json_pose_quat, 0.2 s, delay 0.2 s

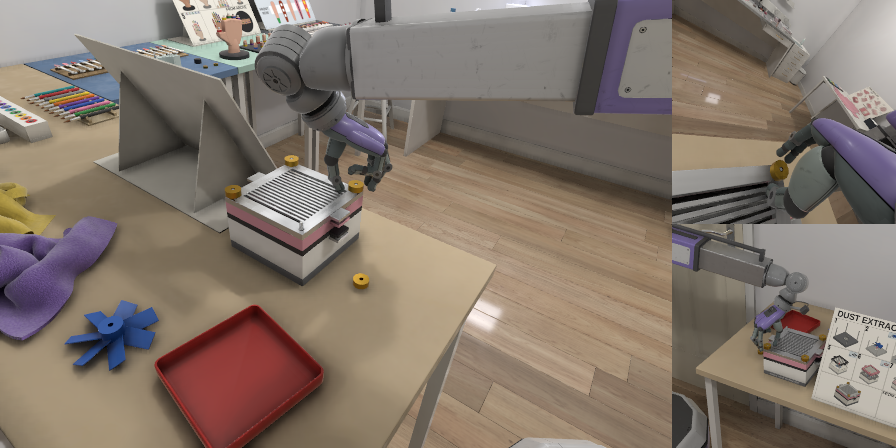R 658 -15 877, -1 0 -100, -66 -75 1, 37, tips 14 21 122, 24 73 123, 7 73 123, -9 31 78, -18 32 70. Base. Camera 391 517 1216, 40 -71 -58, -85 -52 5
{"arm": {"position": [0.658, -0.015, 0.877], "rotation": [0.002, 0.935, -0.355, -0.002], "gripper": 0.037, "thumb": [0.014, 0.021, 0.122], "index": [0.024, 0.073, 0.123], "middle": [0.007, 0.073, 0.123], "ring": [-0.009, 0.031, 0.078], "little": [-0.018, 0.032, 0.070]}, "base": [0.000, 0.000, 0.000]}

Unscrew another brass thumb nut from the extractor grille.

{"arm": {"position": [0.657, -0.015, 0.877], "gripper": 0.025, "thumb": [0.015, 0.027, 0.122], "index": [0.024, 0.065, 0.123], "middle": [0.007, 0.067, 0.123], "ring": [-0.009, 0.031, 0.077]}}
